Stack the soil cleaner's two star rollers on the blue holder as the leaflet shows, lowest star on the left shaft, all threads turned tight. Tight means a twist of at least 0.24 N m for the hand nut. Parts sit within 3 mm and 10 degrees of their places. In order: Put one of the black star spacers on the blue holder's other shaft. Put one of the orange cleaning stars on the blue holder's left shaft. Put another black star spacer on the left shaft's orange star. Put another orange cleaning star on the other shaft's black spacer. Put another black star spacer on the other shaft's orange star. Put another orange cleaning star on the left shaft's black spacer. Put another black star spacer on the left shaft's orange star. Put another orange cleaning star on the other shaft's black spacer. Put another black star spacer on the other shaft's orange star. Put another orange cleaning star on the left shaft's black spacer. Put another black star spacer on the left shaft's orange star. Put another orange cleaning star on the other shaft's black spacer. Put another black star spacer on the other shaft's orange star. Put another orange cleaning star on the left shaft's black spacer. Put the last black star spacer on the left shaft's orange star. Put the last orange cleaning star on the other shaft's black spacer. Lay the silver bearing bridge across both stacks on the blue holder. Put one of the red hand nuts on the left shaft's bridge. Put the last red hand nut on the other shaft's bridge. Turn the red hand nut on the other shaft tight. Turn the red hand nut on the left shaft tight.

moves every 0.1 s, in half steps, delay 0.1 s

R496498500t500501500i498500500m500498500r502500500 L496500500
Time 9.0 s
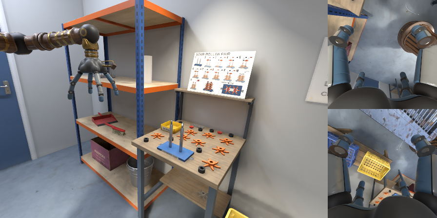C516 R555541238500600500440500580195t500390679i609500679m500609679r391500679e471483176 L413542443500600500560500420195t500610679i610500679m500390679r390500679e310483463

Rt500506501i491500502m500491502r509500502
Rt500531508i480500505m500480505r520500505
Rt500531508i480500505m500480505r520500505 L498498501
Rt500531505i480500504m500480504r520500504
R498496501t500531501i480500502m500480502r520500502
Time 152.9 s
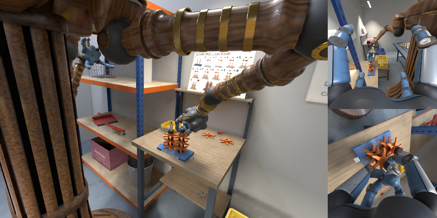C516 R532591441470583547528460587000t500522646i533500680m500533680r528501608e562485315 L398490503573496431447432449195t500610679i610500679m500390679r390500679e330580498

R499514498
hold
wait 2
Rt500503495i504500500m500504500
hold
Ri504500499m500504499
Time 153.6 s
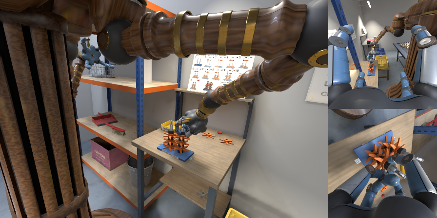C516 R532594441471583547528460587000t500523645i535500680m500535680r528501608e562488316 L398490503573496431447432449195t500610679i610500679m500390679r390500679e330580498

Rt500504496i504500499m500504499
Rt500504496i504500499m500504499
R497498499t500504497i505500500m500505500
Rt500504497i506500500m500505500
Rt500504496i506500501m500505500
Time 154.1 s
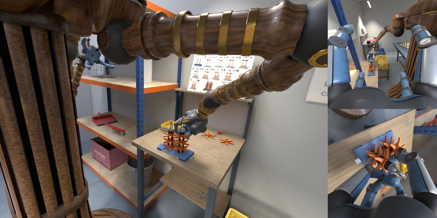C516 R532594441471583547528460587000t500522647i540500679m500541679r527501608e562488316 L398490503572496431447432449195t500610679i610500679m500390679r390500679e330580498

Rt500502496i505500500m500505500
Rt500502497
Rt500502496
Rt500503495i501500500
R498496501
R500480509
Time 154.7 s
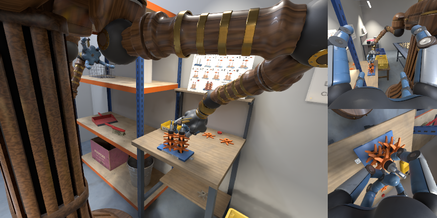C516 R532594441471583547528460587005t500522646i547500679m500547679r528501609e562488316 L398490503572496431447432449195t500610679i610500679m500390679r390500679e330580498

R503464523
R515464548499504498500t500504496e524482544
R530478570499506498500t500504495e534490566
R546500575497506499500t500503495e536506574
R559516569497506499500t500502496e530522565
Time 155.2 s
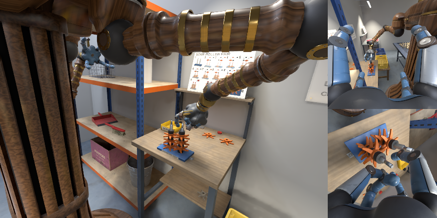C516 R537588454473584547530461587004t500523646i547500679m500547679r527501609e569485329 L398490503573496431447432449195t500610679i610500679m500390679r390500679e330580498

R566528561499506498500t500503496e524530562
R566532557498506496500t500503495e522526563
R568534556496506495500e520530564
R568536556496508495500e517530563
R569536555496508497500t500504496e515530566
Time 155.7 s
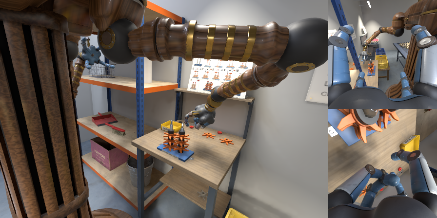C516 R555597471476586545534464587005t500522645i547500679m500547679r528501608e575493346 L398490503573496431447433448195t500610679i610500679m500390679r390500679e330580498

R569536555496506497500t500504497e512532565
R569538553496506495500t500504496e509532564
R569538553497506495500e508532570
R569536555497506495500t500502496e504532567
R567538554497508495500e501536571
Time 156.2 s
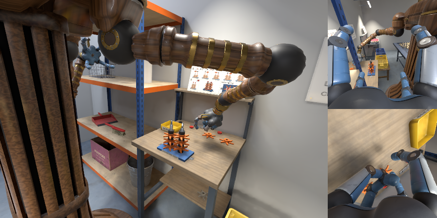C516 R573606485479588543538467586004t500523646i547500679m500547679r527501609e577501360 L398490503573496431447432448195t500610679i610500679m500390679r390500679e330580498

R563536551498508496500t500503495e498536568
R560532544499506498500t500504494e495532563
R549526536499504498500t500504495e493530555
R536518527500504496500t500504496
R517508512t500503496
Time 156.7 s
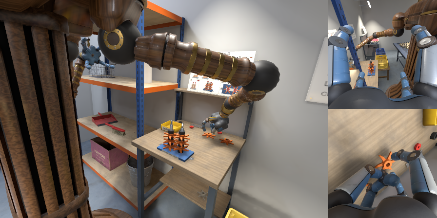C516 R590616500482589542542469585005t500522646i547500679m500547679r528501608e575512379 L398490503573496431447432449195t500610679i610500679m500390679r390500679e330580497

R505500502
hold
Rt500503496
R499502498500500500500
R497516504t500503495
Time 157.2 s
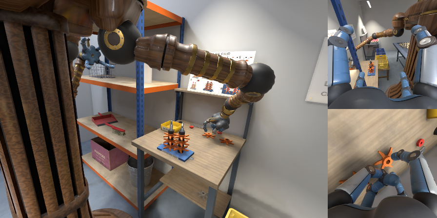C516 R592617501484589542542468585004t500523646i547500679m500547679r527501609e575512380 L398490503573496431447433449195t500610679i610500679m500390679r390500679e330580497

R495532507
R495536504
R498528501t500504496
R497514499t500504496
hold
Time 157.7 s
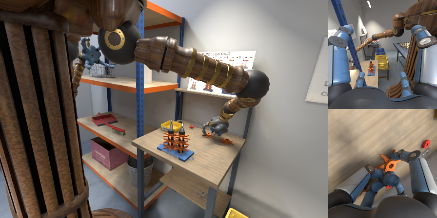C516 R591625502483589542542468585005t500523646i547500679m500547679r527501609e574518382 L398490503572496431447432449195t500610679i610500679m500390679r390500679e330580497

Rt500503496
Rt500502496
Ri496500501m500496501
Rt500503495
Rt500504494i496500501m500495500
Rt500504495i495500501m500494500
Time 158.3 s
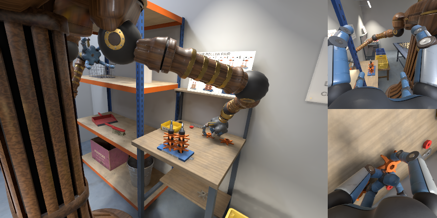C516 R591625502483589542542468585001t500523646i544500680m500543680r528501608e574518382 L398490503572496431447432449195t500610679i610500679m500390679r390500679e330580497

Rt500504496m500493499
Rt500503496i495500500m500493499
Ri492500498m500492498
R499502498i491500497m501492498
Rt500503496i490501497m501492498
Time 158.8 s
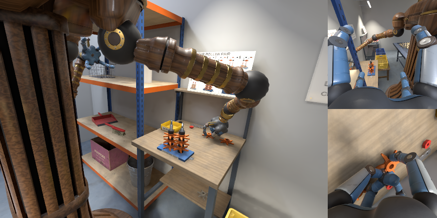C516 R591625502483589543542468585000t500523645i541500681m499538680r527501609e574518382 L398490503572496431447432449195t500610679i610500679m500390679r390500679e330580497

Rt500503495m502491497
Ri490503497m503491497
hold
hold
R496488495
R489472492497494499500e505476497
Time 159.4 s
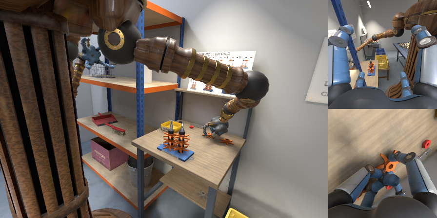C516 R591624502483589542542468585000t500522646i538498680m498535679r527501608e574517381 L398490503573496431447432449195t500610679i610500679m500390679r390500679e330580497

R476456483500482500500e508472489
R455450473500470500500
R443444466500460500500
R434440461500454500500e506478479
R431438460501452502500e506472479
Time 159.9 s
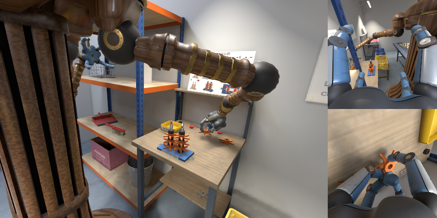C516 R581612495474589537520467592000t500523645i537498680m497535679r527501609e576511376 L398490503572496431447433449195t500610679i610500679m500390679r390500679e330580498

R430440461499452503500
R430442461499450503500
R428440462499450503500e504474498
R426440463499450503500e504466505
R425440466498452501500
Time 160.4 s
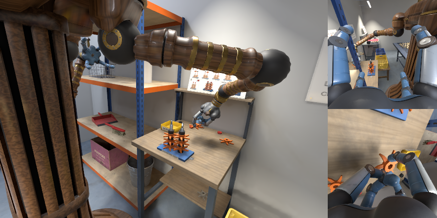C516 R559594483460589520473467591000t500523645i537498680m497535679r527501609e577500370 L398490503572496431447432449195t500610679i610500679m500390679r390500679e330580497

R425442466498452501500
R425442466499452503500
R422444465499452503500e503470519
R422444465499452503500e503464523
R422448463499450503500 Le504498500
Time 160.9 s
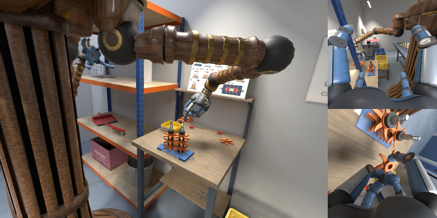C516 R541581474455589502439468573000t500523645i537498680m497535679r528501609e578493371 L398490503573496431447432449195t500610679i610500679m500390679r390500679e330580498

R421452461499450503500
R429466459498456501500
R439482461498462501500
R455496471499472503500
R471506481499482503500
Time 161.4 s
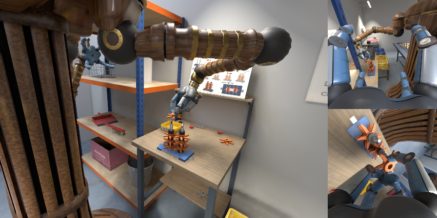C516 R522572463458589484416468543000t500523645i537498680m497535679r527501609e578487375 L398490503572495431447433449195t500610679i610500679m500390679r390500679e331580498

R486508489
hold
hold
R501498497500498500500
hold
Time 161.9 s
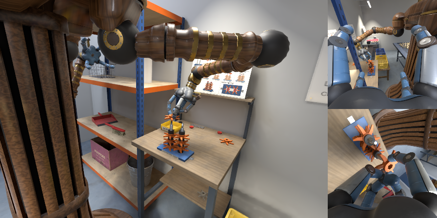C516 R520573461458589481414468539000t500523645i537498680m497535679r528501608e578488376 L398490503572496431447432449195t500610679i610500679m500390679r390500679e330580498

hold
R496510497498500505500e500510504
R496522495497500508500e500520504
R496532497498500505500e499528507
R499536498e499524507
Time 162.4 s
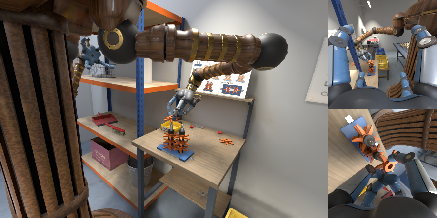C516 R519578461455587480415465539000t500523645i537498680m497535679r527501609e578492377 L398490503573496431447432449195t500610679i610500679m500390679r390500679e331580497

R499538498
R499538498
R499538498
R499540498
R499536498e498516510
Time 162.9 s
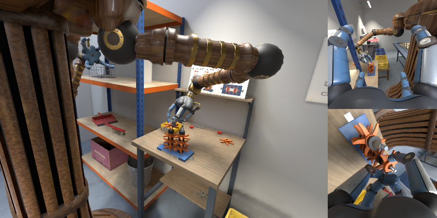C516 R519588461455587480415465539000t500522646i537498680m497535679r528501608e578497378 L398490503573496431447432449195t500610679i610500679m500390679r390500679e330580498

R498526496
R499512498
R499502498
hold
hold
Rt500503495i505500500m500504500
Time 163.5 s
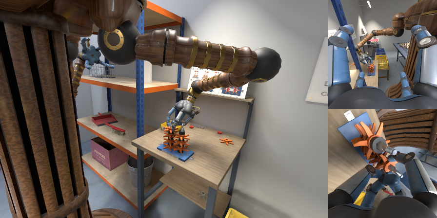C516 R519593461455587480415465539000t500523645i537497680m497534679r528501609e577500379 L398490503573496431447433449195t500610679i610500679m500390679r390500679e330580498

Ri504500499m500504499
Rt500504496i504500499m500504499
Ri505500500m500504499
Rt500504496i506501500m501506500
Rt500504497i505502500m502507501
Rt500504496i503502500m502507501
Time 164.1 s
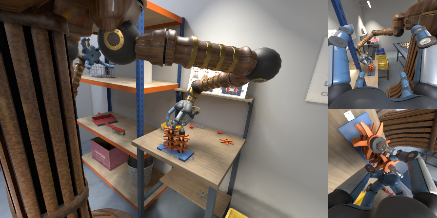C516 R519593461455587480415465539000t500523647i545498679m498542678r527501609e577500379 L398490503572496431447432449195t500610679i610500679m500390679r390500679e330580498

Rt500502496
Rt500502497
Rt500502496m501501500
Rt500503495i500501500
hold
R502496499
R512482501500508500500
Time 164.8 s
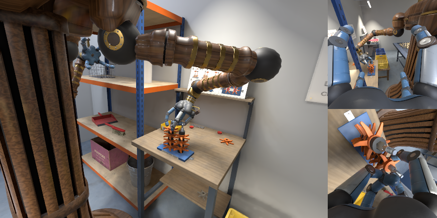C516 R519593461455587480415465539005t500522646i547500679m500547679r528501608e577500379 L398490503572496431447432449195t500610679i610500679m500390679r390500679e330580498

R525470506500518500500t500504496
R540474514502534499500t500504495
R549486523502546499500t500503495e500494464
R545498533502552499500t500502496e499500471
R535506543501554497500t500503496e499502485
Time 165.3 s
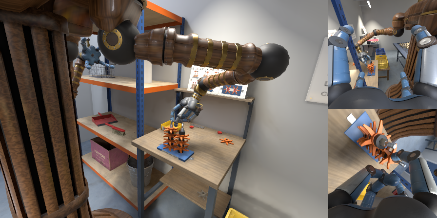C516 R527587465452587491426465558004t500523645i547500679m500547679r527501609e578497372 L398490503572496431447433449195t500610679i610500679m500390679r390500679e330580498

R523512551500554496500t500503495
R515514553499554494500
R509514554499554494500
R508516556501554493500t500504496e501492520
R504518558499554494500t500504497e502486530
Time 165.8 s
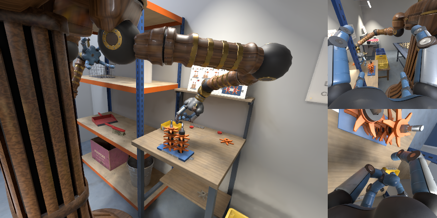C516 R534591480457589514463469588005t500522646i547500679m500547679r528501608e578498371 L398490503572496431447432449195t500610679i610500679m500390679r390500679e330580498

R500518558497554495500t500504496e502482539
R499518561496554493500t500503496e501482547
R499518561496554493500t500502496e497484562
R497516562496554493500
R495518563495554494500t500503495
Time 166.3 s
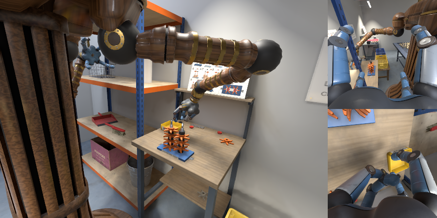C516 R536597498474592529510473596005t500523646i547500679m500547679r527501609e578493383 L398490503572496431447432449195t500610679i610500679m500390679r390500679e330580498

R494518565496554495500t500504494
R493518568496554495500t500504495e483506584
R494518570494554496500t500504496
R494520570494554496500t500503496
R492520571495554498500
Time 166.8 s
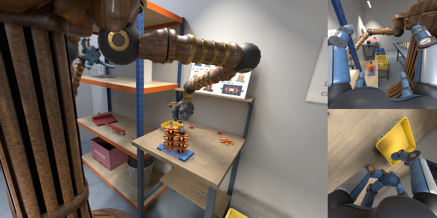C516 R536602516493595531556478580005t500523646i547500679m500547679r527501608e574494404 L398490503573496431447432449195t500610679i610500679m500390679r390500679e330580498

R493520572495554498500e461526593
R494520574495554498500t500503496e456520595
R493520577496554500500t500503495e448530594
R493524577496554500500e441538594
R496522578497554499500e436532592
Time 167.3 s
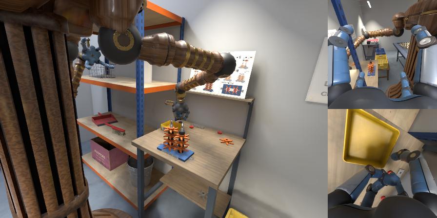C516 R535609539508597524591483538005t500523645i547500679m500547679r528501609e560503433 L397490503572496431447432449195t500610679i610500679m500390679r390500679e331580497

R495524576499552498500e431532587
R496522573501548497500t500504496e427532583
R497518557501538497500t500504497e435526568
R497512539502528499500t500504495
R498506519502516499500t500503496
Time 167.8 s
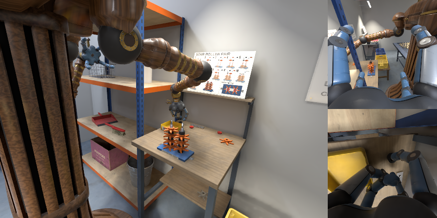C516 R535614557517597517599483499005t500523646i547500679m500547679r527501609e545509450 L397490504572496431447432449195t500610679i610500679m500390679r390500679e330580498

Rt500502496
hold
Rt500503495
R499502498
R504516503
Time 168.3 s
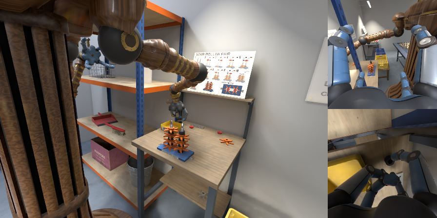C516 R535615560518597516598483492005t500522646i547500679m500547679r528501609e542511452 L398490503572496431447433449195t500610679i610500679m500390679r390500679e330580498

R509532505502498499500t500504496
R508536503t500504496
R504530498t500504495
R501514497t500503496
Rt500502496
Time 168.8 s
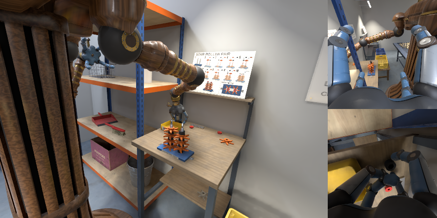C516 R536623561518597516598483493004t500523646i547500679m500547679r527501609e540516453 L398490504573496431447432449195t500610679i610500679m500390679r390500679e330580498

hold
Rt500503495
Rt500504494i496500501m500496501
Rt500504495
Rt500504496i496500501m500496501
Rt500503496i495500500m500496501
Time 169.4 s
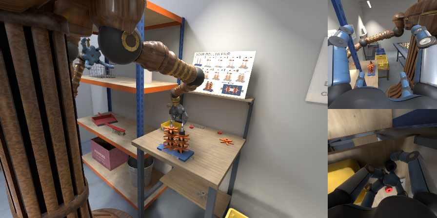C516 R536624561518597517598483493002t500522646i544500680m500544680r528501608e539516453 L398490503572495431447432449195t500610679i610500679m500390679r390500679e330580498

Ri494500500m500495500
Ri494500500m500494500
Rt500503495i494500499m500494499
Ri494500499m500494499
Rm500495499
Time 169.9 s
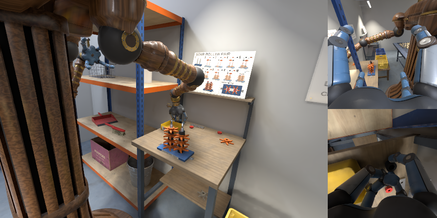C516 R536624561518597517598483493000t500523645i536500680m500537680r527501609e539516453 L397490503572496431447432449195t500610679i610500679m500390679r390500679e330580498

Rt500504495
Ri497500499m500495499
Rt500504496i496500499m501494499
Rt500503496i496501498m501494499
R498496496i495502498m502495499
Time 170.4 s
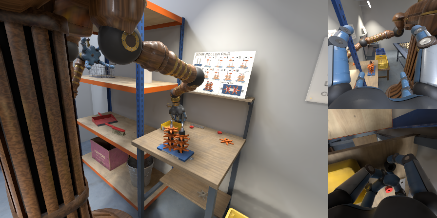C516 R536624561518597517598482493000t500523646i533499679m499532679r527501609e539516453 L397490503572496431447432449195t500610679i610500679m500390679r390500679e330580498

R499482494500498500500i495504498m503496499e502486504
R500468487500492500500i496505498m505498498
R500460469500478500500
R499460449500464500500
R500458437500454500500e559470442
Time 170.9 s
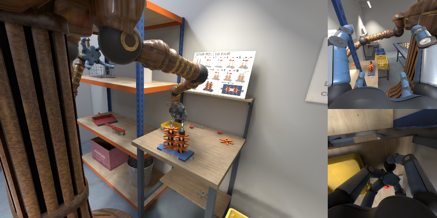C516 R536618558517597518598482501000t500523646i532500679m500532679r527501609e545511450 L397490504572495431447432449195t500610679i610500679m500390679r390500679e330580498

R501456435498450501500e557462439
R500458436499448503500e551470437
R500462436499448503500e548472434
R500464436498448501500e541474438
R499468434498446501500e537478439
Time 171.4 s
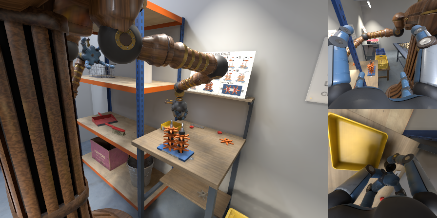C516 R535607542508597525587482545000t500523646i533500679m500533679r527501609e561501431 L398490503573495431447433449195t500610679i610500679m500390679r390500679e331580497

R500466437499446503500e532478442
R500470437499448503500e528478444
R499470440498448501500
R497472439498448501500
R496470442499446503500
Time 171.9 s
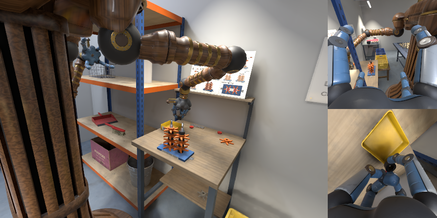C516 R534598523494597524550482585000t500522646i533500679m500533679r527501609e571493411 L398490503573495431447432449195t500610679i610500679m500390679r390500679e330580498

R499472443499446503500e515486457
R498472445498448501500
R496472446498448501500
R493472445498446501500
R494472447498446501500e507490470
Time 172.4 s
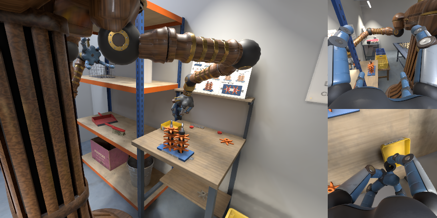C516 R533591508483597518503482598000t500523646i533500679m500533679r527501609e575490399 L398490503572495431447432449195t500610679i610500679m500390679r390500679e330580498

R492472448498448501500e506488472
R490472449498448501500e506490479
R489474450498448501500e503490483
R488474453498448501500e503490483
R486472453498446501500e501490488 Le502500504
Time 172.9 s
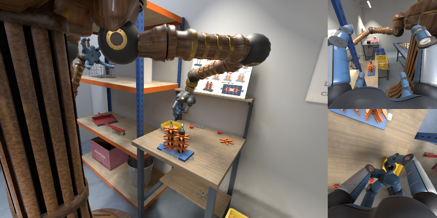C516 R531584495477597508460483590000t500522647i533500679m500533679r527501609e576487393 L398490503572495431447433449195t500610679i610500679m500390679r390500679e331580497

R483472452498446501500e501490493
R482472451498448501500e501486493
R482476451498448501500e501488493
R481474452500448500500e499488498
R478476451498448501500e501488493
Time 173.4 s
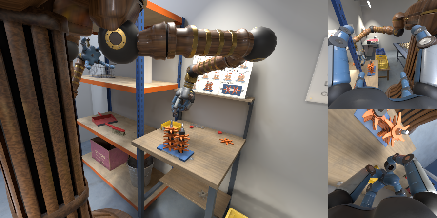C516 R526576480476597495418483555000t500523646i533500679m500533679r527501609e577482388 L398490503572495431447433449195t500610679i610500679m500390679r390500679e331580497

R477478449498448501500e499486498
R477480449498448501500e499486498
R477482453500452500500
R479490457500460500500
R486498467497472499500
